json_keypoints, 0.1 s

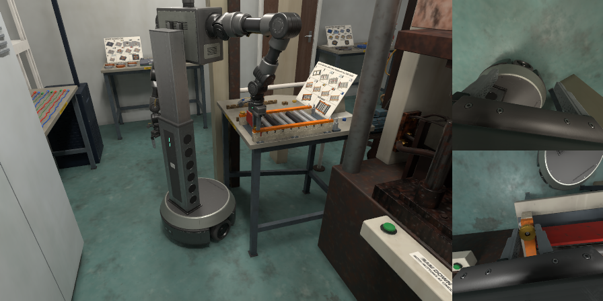R 39 -502 947, 0 0 -100, 40 92 1, 29. L -20 384 562, 0 0 -100, 98 17 0, 110. Base. Camera -1024 -1353 1549, 62 63 -48, 70 -71 -2
{"right": {"points": [38.4, -502.5, 1066.7, 29.2, -524.3, 946.5, 48.7, -479.7, 946.8]}, "left": {"points": [-19.7, 384.1, 682.0, 44.0, 395.1, 561.8, -84.0, 372.4, 562.2]}, "base": [0.0, 0.0, 0.000]}

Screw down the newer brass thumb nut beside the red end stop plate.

{"right": {"points": [38.8, -501.5, 1067.6, 22.3, -528.2, 947.5, 54.4, -473.1, 947.8]}, "left": {"points": [-19.6, 384.7, 681.7, 44.1, 395.6, 561.5, -83.9, 372.9, 561.9]}}
